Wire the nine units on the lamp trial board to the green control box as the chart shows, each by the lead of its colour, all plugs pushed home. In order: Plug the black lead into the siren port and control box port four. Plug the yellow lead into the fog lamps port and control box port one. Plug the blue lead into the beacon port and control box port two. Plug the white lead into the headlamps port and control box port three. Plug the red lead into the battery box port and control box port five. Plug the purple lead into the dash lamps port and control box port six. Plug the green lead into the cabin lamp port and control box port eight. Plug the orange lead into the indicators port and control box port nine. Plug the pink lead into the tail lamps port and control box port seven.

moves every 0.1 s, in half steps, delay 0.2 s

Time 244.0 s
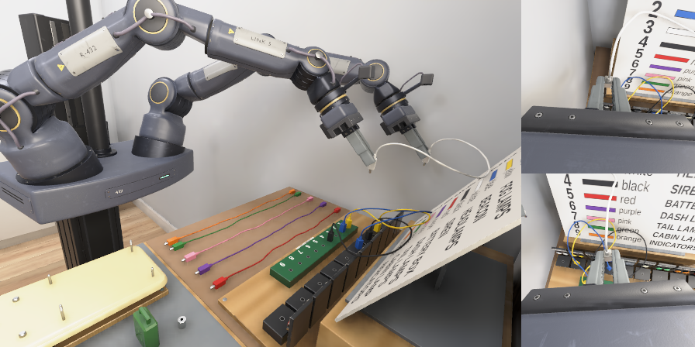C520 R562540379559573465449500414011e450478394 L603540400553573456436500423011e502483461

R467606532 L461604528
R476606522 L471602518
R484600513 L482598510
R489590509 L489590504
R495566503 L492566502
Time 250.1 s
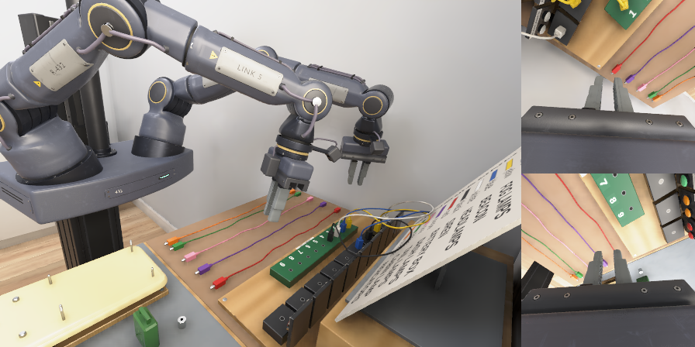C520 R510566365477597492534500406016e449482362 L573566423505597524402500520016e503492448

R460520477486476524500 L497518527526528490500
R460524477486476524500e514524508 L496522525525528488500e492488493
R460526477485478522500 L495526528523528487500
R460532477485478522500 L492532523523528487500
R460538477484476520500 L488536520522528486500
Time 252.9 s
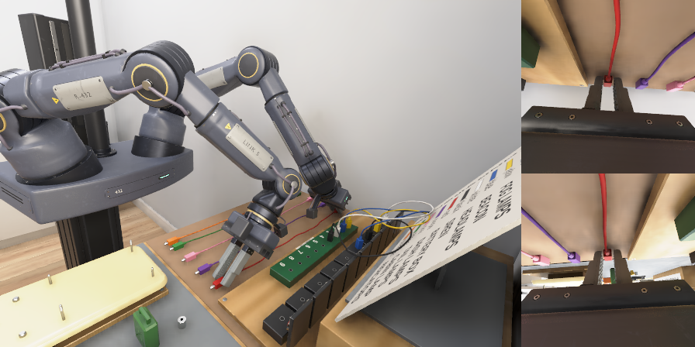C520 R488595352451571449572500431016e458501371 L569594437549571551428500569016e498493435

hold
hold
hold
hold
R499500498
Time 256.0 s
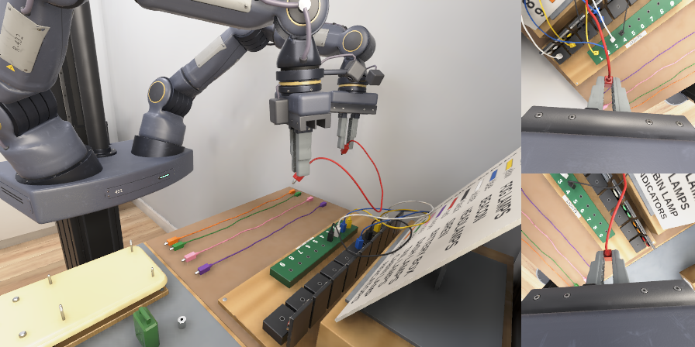C520 R522536354515599504524500403011e435468352 L556536405502599484401500489011e492467460

R547482490505516468500 L491480455470476491500
R549484489505516468500 L494484456470476491500
R554486486503516469500 L496486452469476490500
R558490486503516469500 L498490446471476489500
R565496482501514470500 L502494437472476486500
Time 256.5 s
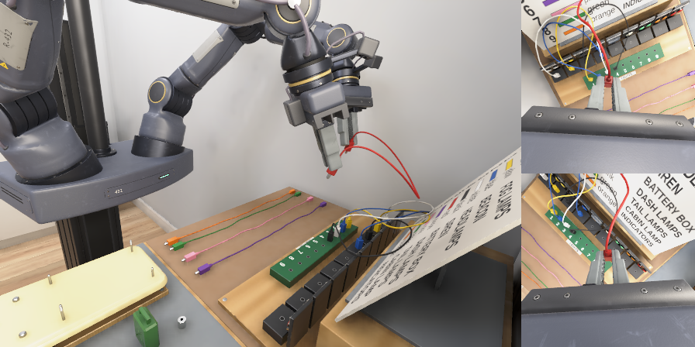C520 R537532351545589504509500400011e432467350 L554532392515589457406500466011e487460468

R571504479500514468500 L507502430472476486500
R575518479500514470500 L510522423473478485500
R570534486499514473500 L507544425476480486500
R540550510500510479500 L484570454484486488500
R498556533499506487500 L461584496492492493500
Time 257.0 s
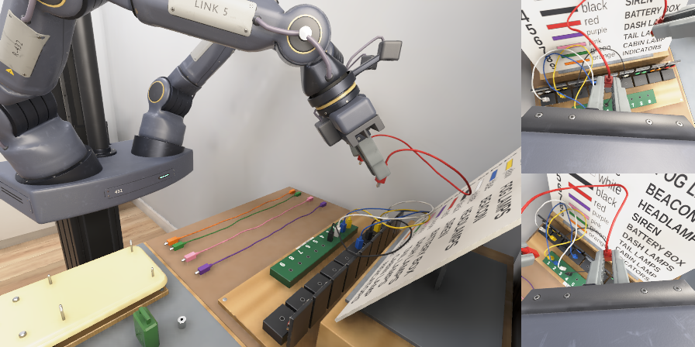C520 R554534347565576498497500400011e437472350 L556534376534575444414500449011e486460464

R470554544 L449592524
R463550545 L452598533
R469546535 L464602527
R477544524 L474604519
R484538513 L483598511
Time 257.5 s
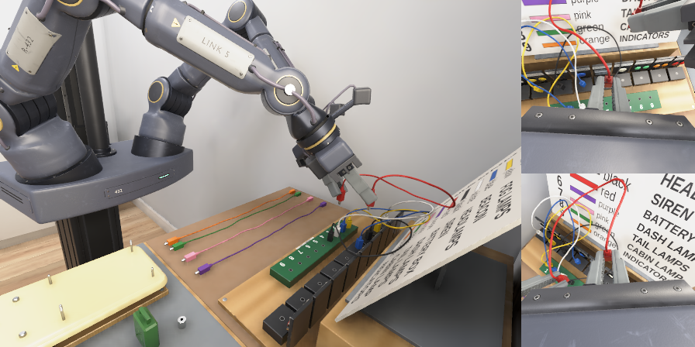C520 R552548355571570495493500400011e440471357 L547558377540571441417500444011e488463459

R491532509 L489588509
R495522503 L493566504
R496514502 L496544502
R496506500 L498520501
L498506501
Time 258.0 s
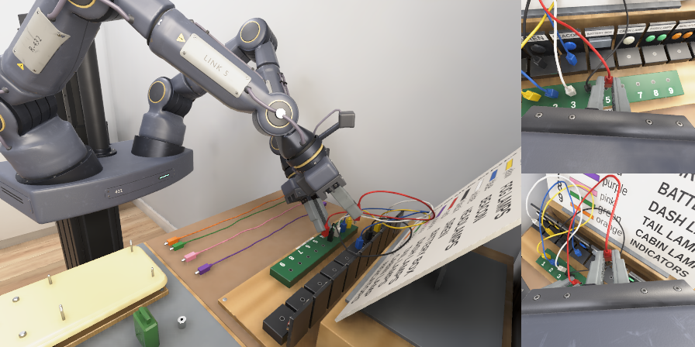C520 R550556358571571495493500400011e442471360 L544580379540571441417500444011e497475455

hold
hold
L499502498
L499506498
L500510500
L498510501
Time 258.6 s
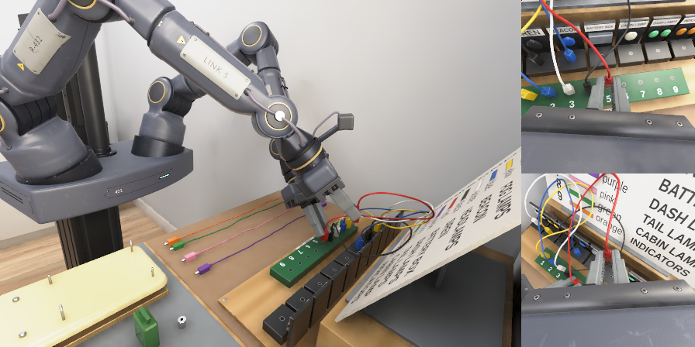C520 R549557358571571495493500400011e442472361 L544582379540571442417500444011e498477454

L498512501
L497518499
L497524499
R500500500 L497530499
L497528499501500502500
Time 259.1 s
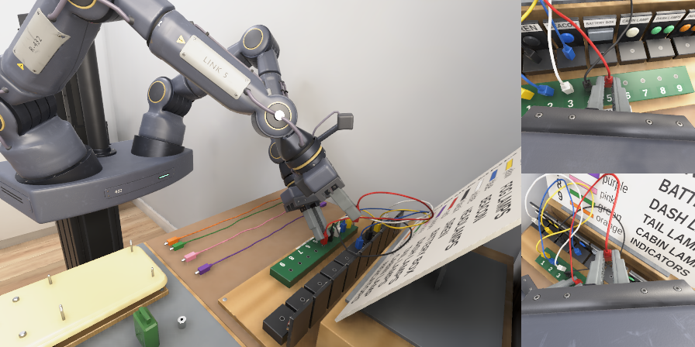C520 R549557358571571495493500400011e442472361 L544585379540570441417501444011e499479454

hold
hold
L497510499
L498502501504500503510
L497500499504500503505
hold
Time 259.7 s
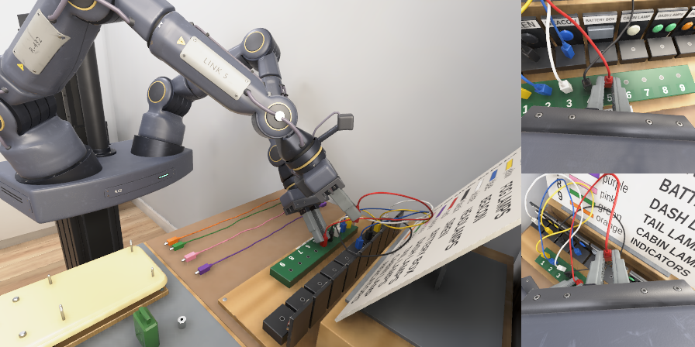C520 R550557358571571495493500400011e443472360 L544586379540570441417500444011e500481454

hold
hold
L498498501
hold
L495496507
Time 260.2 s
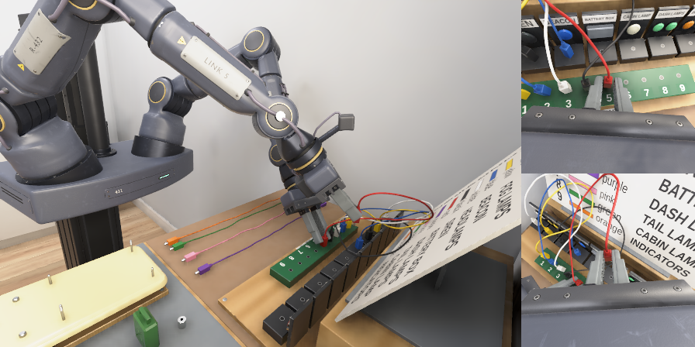C520 R550557358571571495493500400011e442472361 L544586379540571442417500444016e499480453

L491494512
L488490516
L487482518
R499498503 L487464526504502503500
R500498504 L487448535507504505500
R504498511 L497444545517510511500
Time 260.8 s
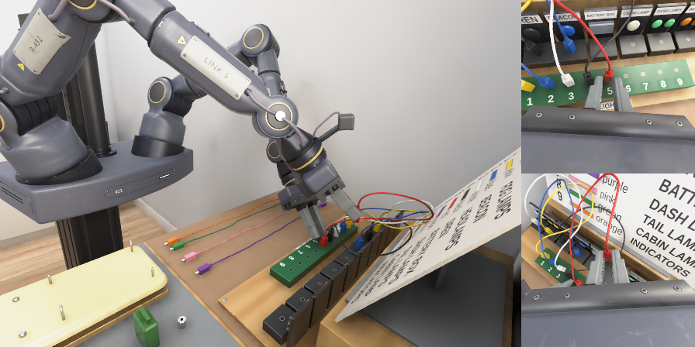C520 R550557358571571495493500400011e442472361 L542585382540571442417500444016e499478456

R508498514 L507454549525514516500
R510500518 L517458552530516518500
R509500516 L516464550532516517500
R507502517 L516468550532518517500
R506502515 L515474551532520517500
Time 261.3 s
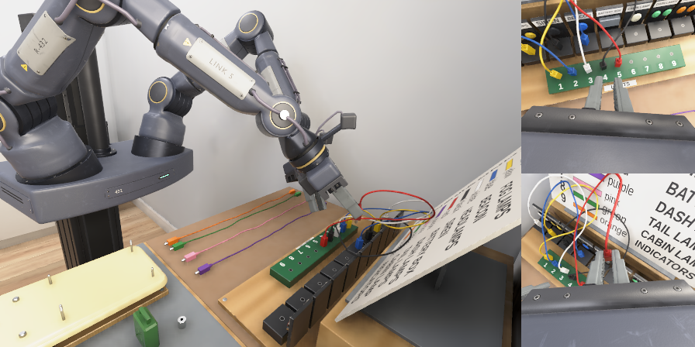C520 R552557361571571495493500400011e444473363 L543573394527583451413500451016e494468467

R506504515 L515480551531520515500
R507506512 L515484551532522512500
R503508510 L515490551530524509500
R502508508 L515492551530524509500
R500508509 L515496551529524507500
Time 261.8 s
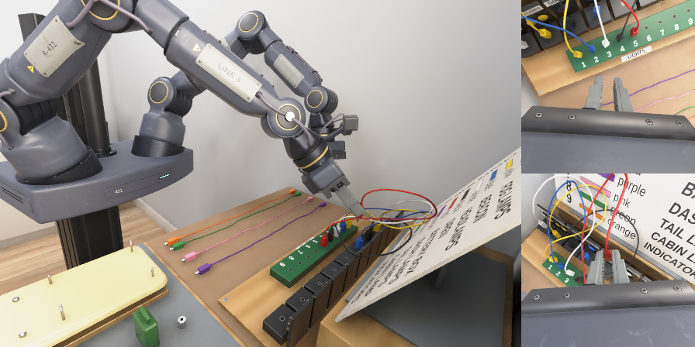C520 R554558365570571495493500400011e446474366 L547566407509596474405500468016e494468468

R500512509 L514498550528526505500
R500514509 L512504551527528503500
R499516507 L513506552529528502500
R498516505 L512510551528530501500
R497520504 L512510551527530499500
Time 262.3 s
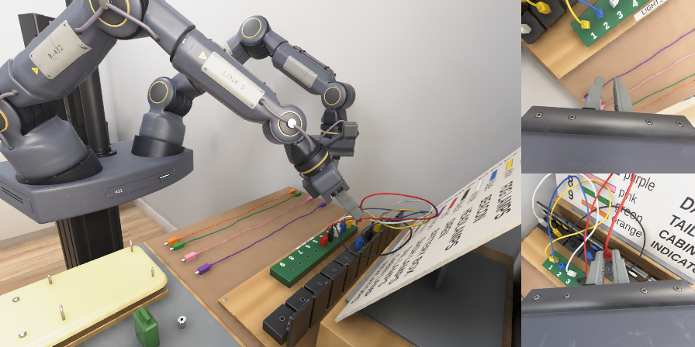C520 R555562367570571495493500400011e448476368 L552566420500600498400500491016e496472465

R497522504 L510512551524530498500
R497526504 L509512550523530496500
R497530504 L510514551524530494500
R496536505 L510516547522530495500
R495544503 L511516544519528494500
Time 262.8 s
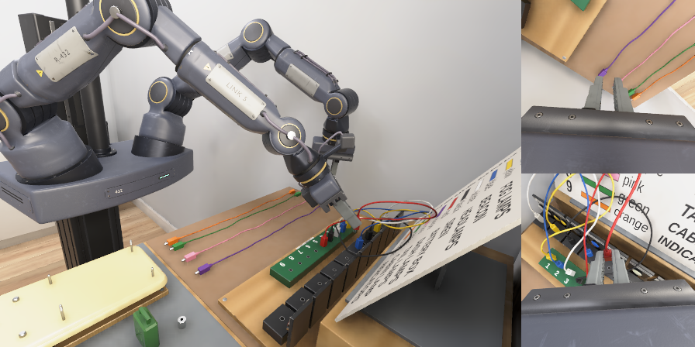C520 R555568368570571495493500400011e450479370 L556569434504598521402500518016e498474463

R497550504 L507514537515524494500
R498546501 L504506523511516494500
R496536500 L500502512
R496520500 L499498503502502499500
hold
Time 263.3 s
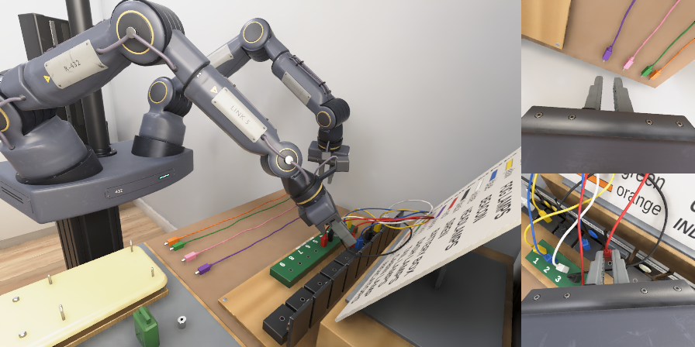C520 R555579369570571495493500400011e454486373 L558573444515593533408500540016e497473462

L497498499
hold
hold
R497502499
R496504497
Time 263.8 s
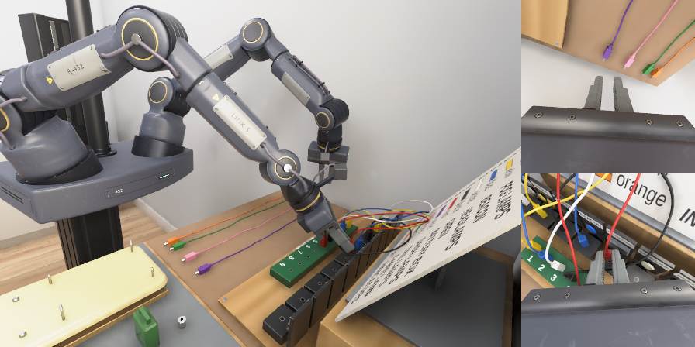C520 R555582369571571495493500400011e455488374 L558574444515593534409500540016e497473462

R496508497
R497510499
R497514499
R497516499
R499524498
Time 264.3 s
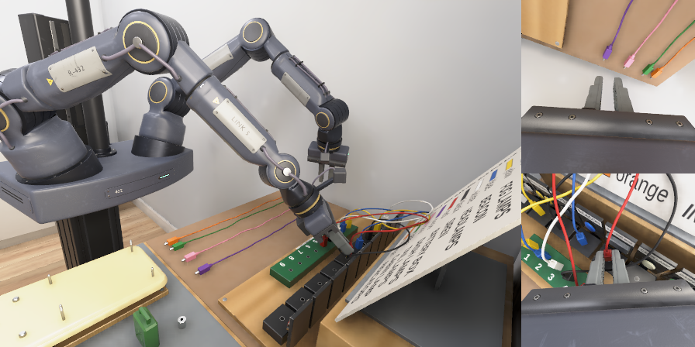C520 R555584369571571495493500400011e455489374 L558573444515593534409500540016e497473462

R499530498
R499528498
hold
hold
R497510499
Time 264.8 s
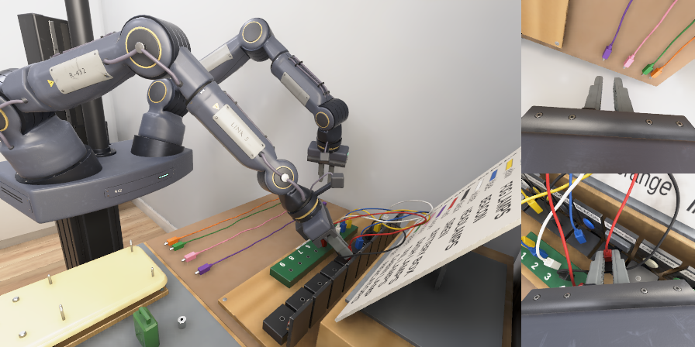C520 R555586369572570495493500400011e456491375 L558573444515593534409500540016e497474462

R497502499499500503510
R497500499499500503505
hold
hold
hold
hold
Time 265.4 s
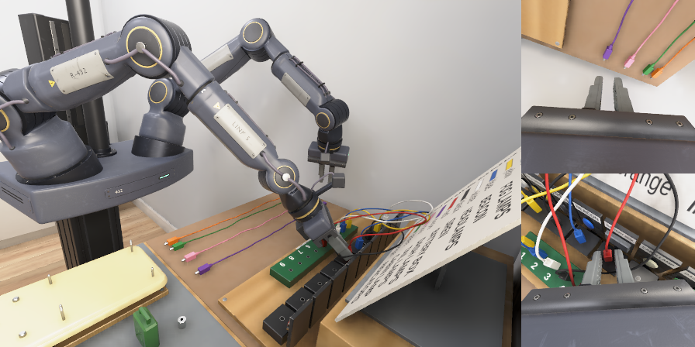C520 R555586369571571495493500400021e456491375 L559574444515593534409500540016e497473462

hold
R491496500
R487494501 L498498501502500499500
R487494501 L498500501504504498500
R488494500 L498500501507508496500
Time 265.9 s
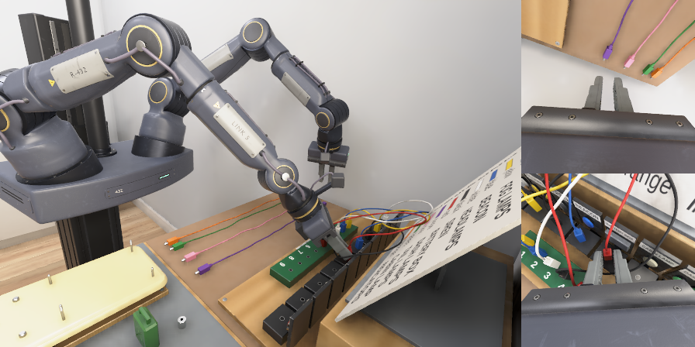C520 R554586369571571495493500400016e456490375 L558574444515593534409500540016e497473462

R486490499 L498502501512512493500
R482482501 L500504500518516490500
R476472502 L500506500521520488500
R471464502500498504500 L500506500525524486500
R461454496502492515500 L498506501522522486500e495506471
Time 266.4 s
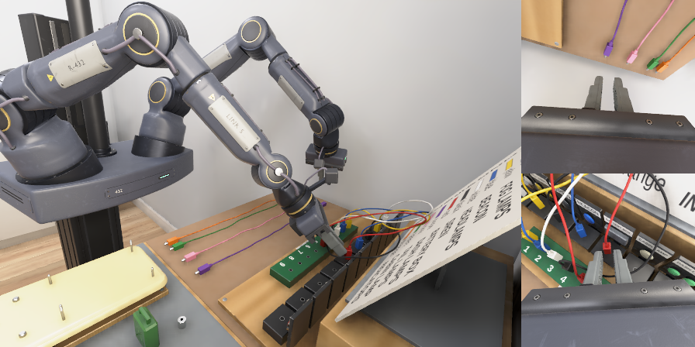C520 R550584369571571495493500400016e454486376 L559575445524588541413500549016e496473458

R450450493501486527500 L500504500517516489500
R447448491500482532500 L500504500510510492500
R448456492499480535500 L498504501506508494500
R450462491499478535500 L498504501504506495500
R450468491497480536500e481506449 L498502501505504497500
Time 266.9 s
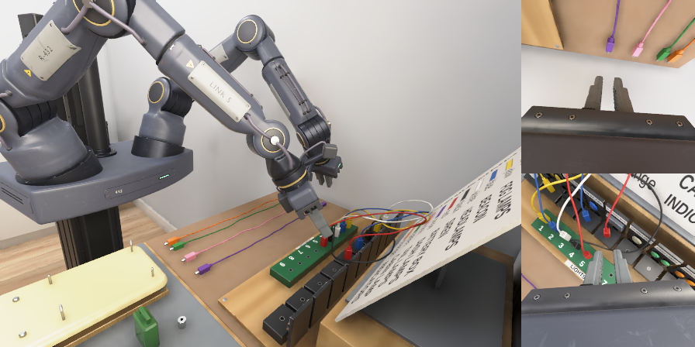C520 R540572368557582501503500400016e446476362 L559576445538578549421500562016e495474452

R450474493496480534500e491506471 L498502501504504498500
R450478491494480535500 L498504501503504496500
R448482492494480535500 L498504501
R446486493492482534500 L498504501504502498500
R446490493489482534500 L498504501504502498500
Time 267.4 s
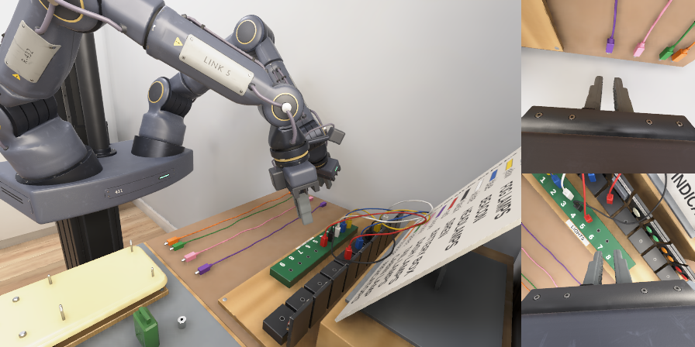C520 R527565366528596506521500402016e440475352 L559578445543575550424500565016e494474449

R446494493489480534500 L498504501
R448498492489480534500 L498504501501502497500
R446502493486482533500 L498504501501504497500
R444506494485482531500 L497506499502504499500
R444510494485482531500 L498506501504502498500
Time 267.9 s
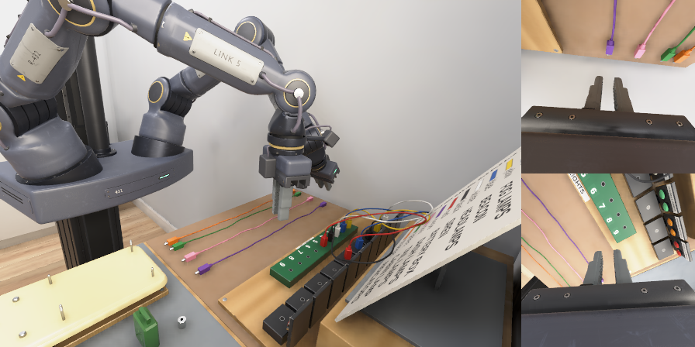C520 R514563364498600499538500407016e442476354 L560579446545574550425500566016e495475448

R443514493485482531500 L500506500
R443518493482480530500 L500506500502502499500
R442520493481480529500 L498508501502502499500
R442524493480482529500 L496510502501502497500
R443530495480482529500 L497510499501502497500
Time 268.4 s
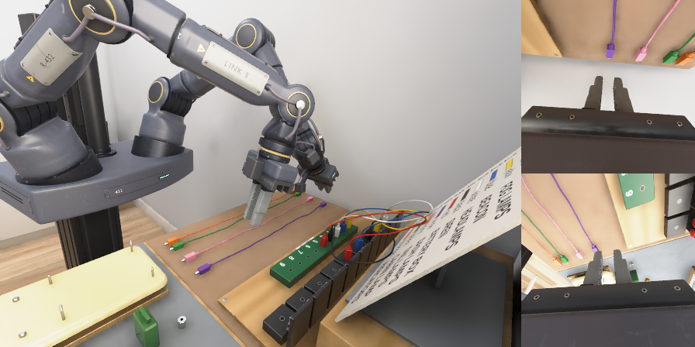C520 R500567363473595483553500415016e445477359 L560581445547572551427500568016e495476446

R442536493479480528500 L497512499
R442542493478480526500 L497514499502502499500
R443550493477482524500 L498516501
R452560497481486520500 L499520498
R461564496484488516500 L500522500
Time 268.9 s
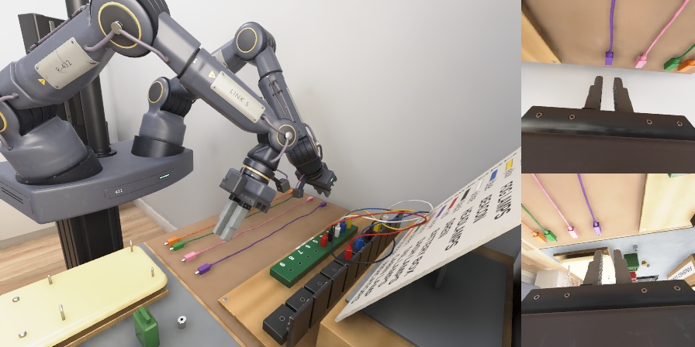C520 R485577361456580460567500425016e450481367 L560585446548571551428500569016e495479444

R476554497490492510500 L498520501
R488538500496496505500 L496514502
R496520500 L497506499
hold
hold
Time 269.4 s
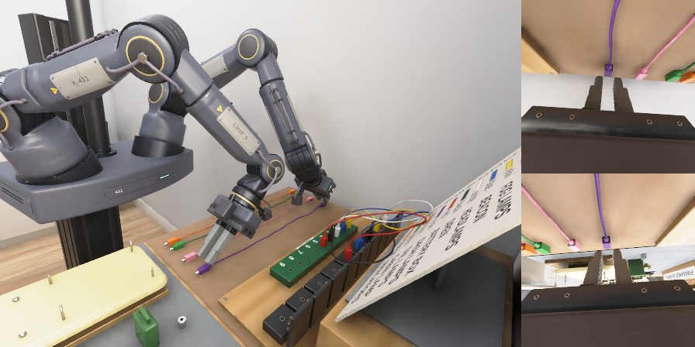C520 R479590361451571449572500431016e456491373 L560590446549571551428500569016e497483442

hold
R497500499 L497500499
R497502499 L497502499
R498506501 L498504501
R498508501 L498508501
R498510501 L498510501
R497510499 L499510498
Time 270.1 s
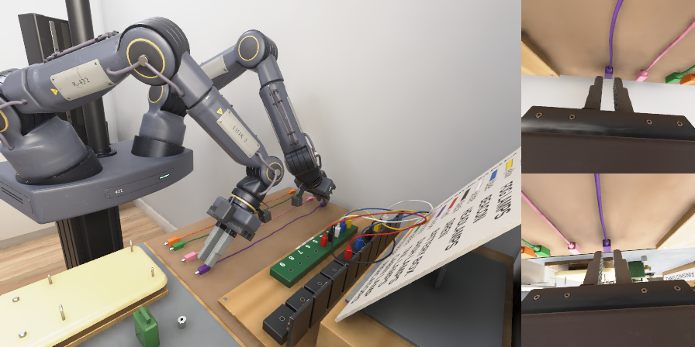C520 R478591361451571449572500431016e456492373 L560591445549571551428500569016e497483442

R497512499e503514494 L499508498
R497512499 L497510499
R497510499 L498508501
R498504501 L498504501
hold
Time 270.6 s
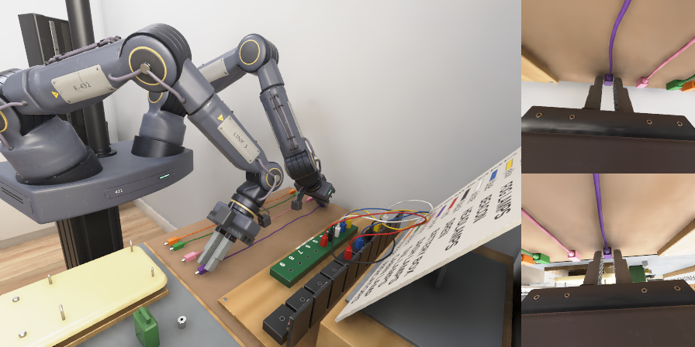C520 R478594361451571449572500431016e457495372 L560594445548571551428500569016e498486441

R498500501500500500484 L498500501502500499484
hold
hold
hold
hold
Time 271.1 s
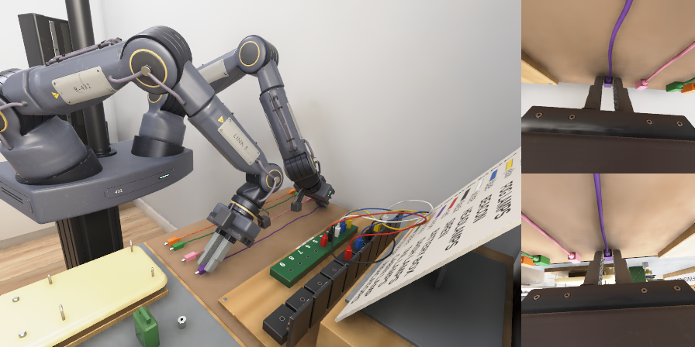C520 R478595361451571449572500431011e457495373 L560594445549570552428500569016e498486440

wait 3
R500486500 L497486499498500501500
R502468499503502496500 L496468497496498502500
R505442502506506494500 L494442489495492503500
R508426502509508491500 L489426483492486507500
R514412501511512487500 L487412473486480512500
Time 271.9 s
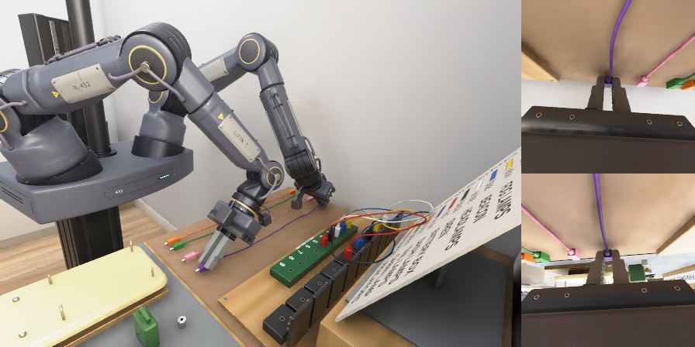C520 R479592361451571449572500430011e456493372 L560592445548571551427500569011e497484442

R520406498516516484500 L484404468481476515500
R524412498517516481500 L484410463479472516500
R526418497518518479500 L483418461478472514500
R528426496518518479500 L485426460475472514500
R529432495515516478500 L485432460475472512500
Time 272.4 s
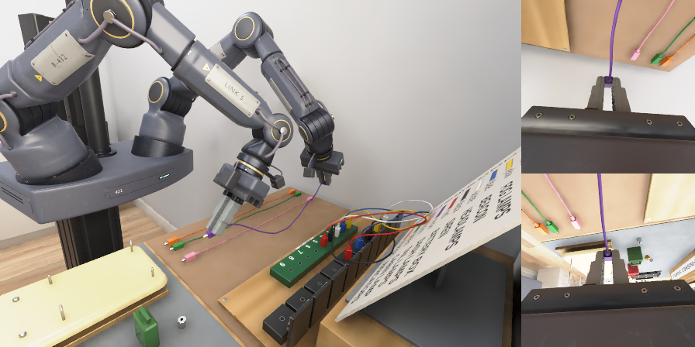C520 R483570361456582464564500423011e447477365 L557570438531582548416500554011e493472451

R530438492514516476500 L487436459473472513500
R531442494516516475500 L486444458472474511500
R531450490516516475500 L487450459473474508500
R533454489515516473500 L487454457472474507500
R533460489515516473500 L488458458472474507500
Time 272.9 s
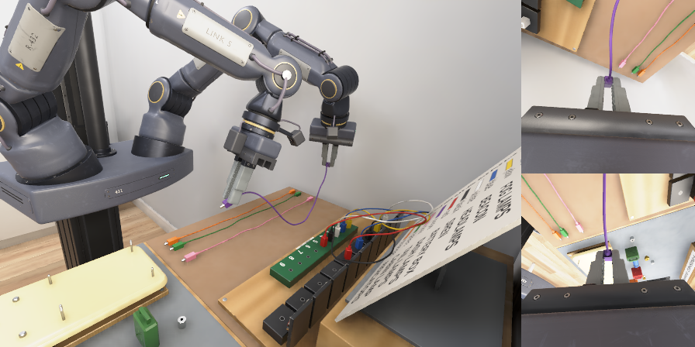C520 R492553360471594482551500414011e437467358 L553553428511594532405500532011e492468456

R536460487512516473500 L489460456471474505500
R536464487512516473500 L490464457470474503500
R536466487512516473500 L489468456469476501500
R537468484511516471500 L491470455469476501500
R539472483510516469500 L492472452468476500500
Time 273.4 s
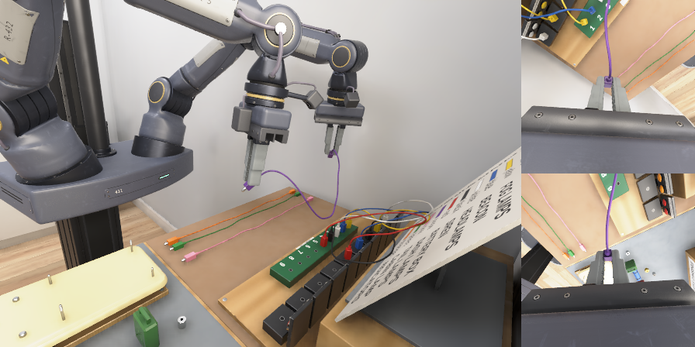C520 R501543356492600497538500408011e430463353 L551543416501600509400500509011e491466460

R540474482509514470500 L492474452470474499500
R540476482509514470500 L491474450469474497500
R542476481508514468500e483502477 L493478449468476495500
R544480480508516468500e486502478 L494480448469476494500
R546482479506516469500 L495482446471476493500
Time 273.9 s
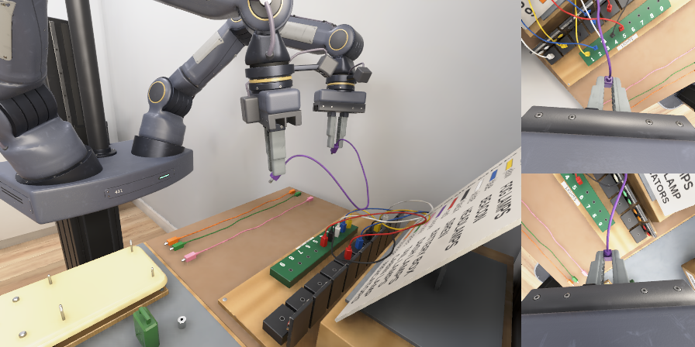C520 R512536352518598505525500403011e424460349 L549536404503598481401500486011e489462465

R546484477506514469500 L497482445470476491500
R550488475503514469500 L499486441469476490500
R555490472503514469500 L501490436470476487500
R560496469503514469500 L506498428472478486500
R566504466503516469500 L509504422473478485500
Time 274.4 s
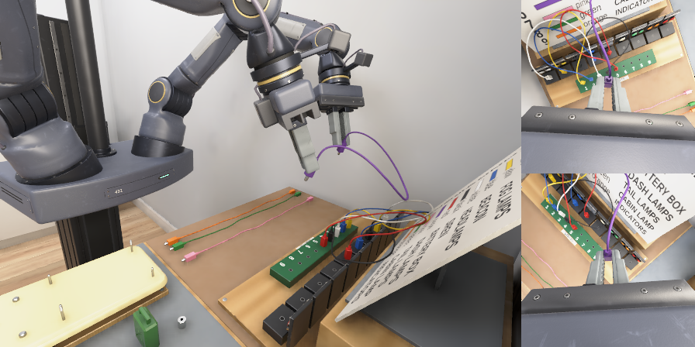C520 R525532346545589505512500401011e421461344 L549532389516589457406500465011e485458468

R568524467501514470500 L509524413474478487500
R563544474499512473500 L503544418477480488500
R530570501499508482500 L481568453485486490500
R494586531500506488500 L460584494492492493500
R468592545 L450592525495496496500
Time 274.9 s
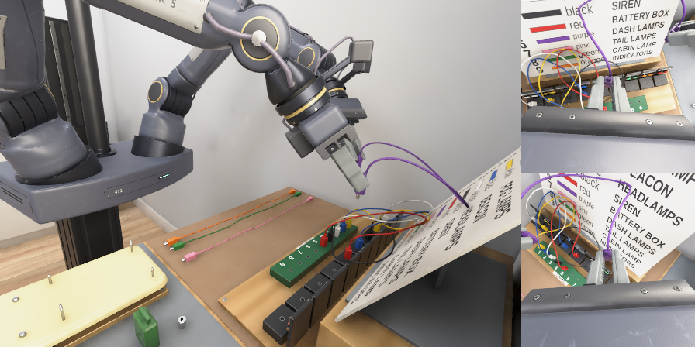C520 R542536337567574500499500400011e428468342 L551536369535574443415500447011e485460458

R463594545 L454596532
R469604535 L464604529
R478608526 L473608522
R485600515 L484598513
R491590509 L490588508
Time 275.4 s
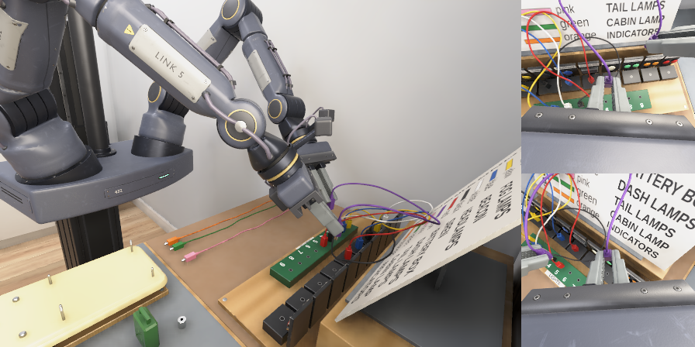C520 R537560346571571498497501400011e434469349 L540561372540570441417500444011e486463451

R496564505 L495564503
R496546502 L496546502
R496522500 L498520501
hold
R498498501 L498498501
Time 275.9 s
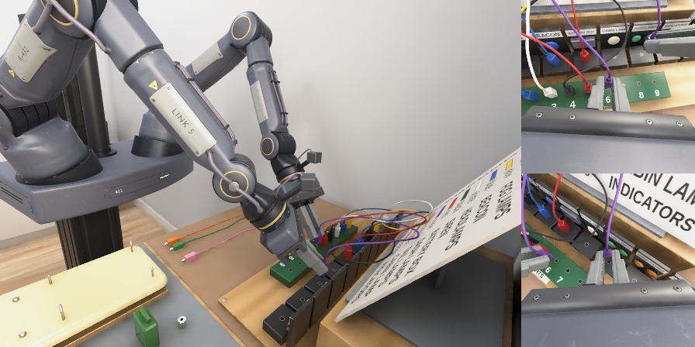C520 R535581348571571498497501400011e443479352 L538581374540571442417500444011e493474445

hold
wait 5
R498500501 L500500500
R499504503 L501502502
R499508503 L500506500
R498510501 L498510501
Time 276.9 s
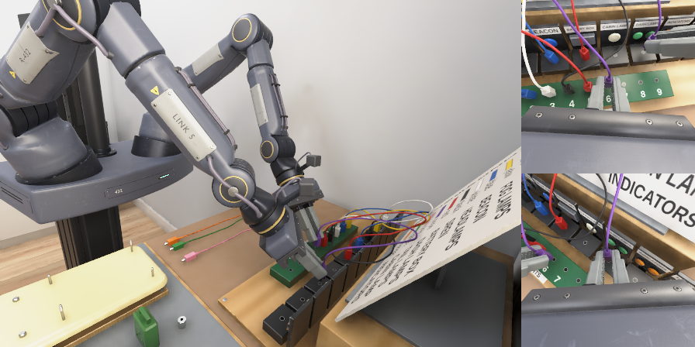C520 R535582348571571498497501400011e444480352 L538582374540571442417500444011e493475445

R498514501 L498514501
R497518499 L498516501
R498524501 L498524501
R498530501 L498528501
R498528501499500503500 L498526501
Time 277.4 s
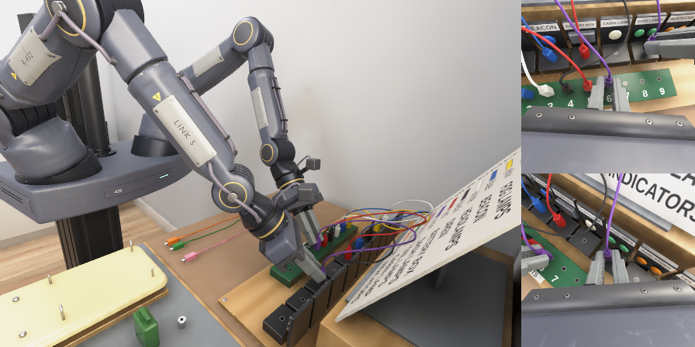C520 R535585349571570498497500400011e445482352 L539584374540570441417500444011e494477444

hold
R498518501 L498518501
hold
R498516501 L498516501
R498508501 L498510501
R498502501500500504510 L498502501504500503510
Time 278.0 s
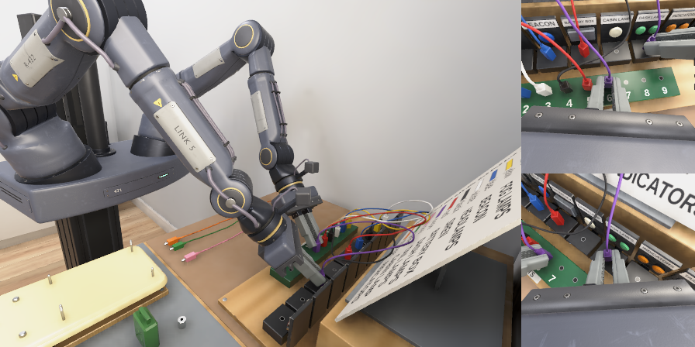C520 R535586349572569498497500400011e446483353 L539586374541569440417500444011e495478444

R498500501499500503505 L498500501504500503505
hold
hold
hold
hold
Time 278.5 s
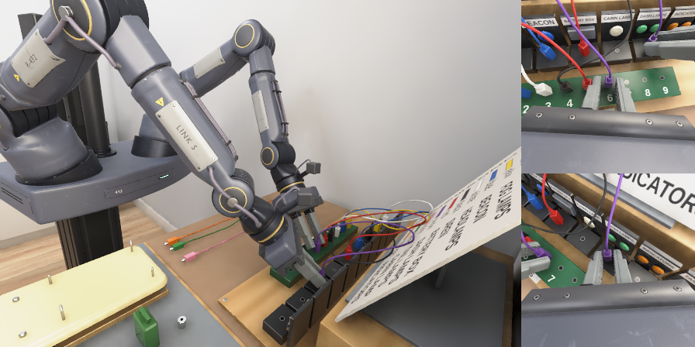C520 R535587349571570498497500400016e446483353 L539586374540571442417500444020e495478444

R496498502
R491496500 L497496506
R487494501 L492494511
R480488502 L488490516
R476482502 L486484519
